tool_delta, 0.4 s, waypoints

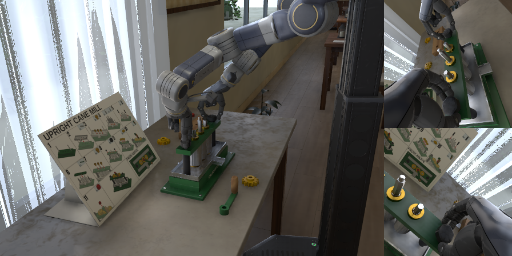R 59 451 1224, 0 100 0, -97 0 26, 29, tips 12 24 124, 24 69 125, 6 68 125, -9 40 62, -21 39 56. L -34 451 1008, 0 100 0, -8 0 -100, 30, tips 18 -24 124, 23 -68 124, 6 -68 125, -10 -40 62, -21 -40 56. Base. Camera 622, -1 37 93, 100 3 0

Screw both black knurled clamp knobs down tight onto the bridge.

R500502500499500483505t501499499i500503500m500503499r500500502l500500502 L499500500500500484504t498502500i500498501m500497500r500500502l500500502 B500500500
